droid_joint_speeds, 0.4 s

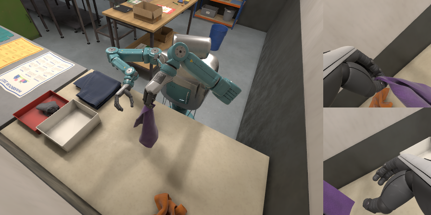R joints 97 63 -78 138 25 -58 148, 563 -129 1002, 46 80 -37, 87 -50 0, 43, tips 15 18 124, 21 76 125, 4 77 125. L joints 141 16 -76 76 72 -95 58, 603 60 1206, 24 0 -97, -97 0 -24, 0, tips 17 -41 123, 23 -55 125, 5 -52 123. Torso joints 155. Base. Camera 923 282 1684, -55 -29 -79, -54 84 7

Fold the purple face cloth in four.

[0.00, 0.00, 0.00, 0.00, 0.00, 0.00, 0.00, 0.55, 0.000, 0.000, 0.000, 0.000, 0.000, 0.000, 0.000, 0.000, 0.000, 0.00, 0.00, 0.00, 0.00, 0.00, 0.00, 0.00, 1.00, 0.000, 0.000, 0.000, 0.000, 0.000, 0.000, 0.000, 0.000, 0.000, 0.000, 0.000, 0.000, 0.000]
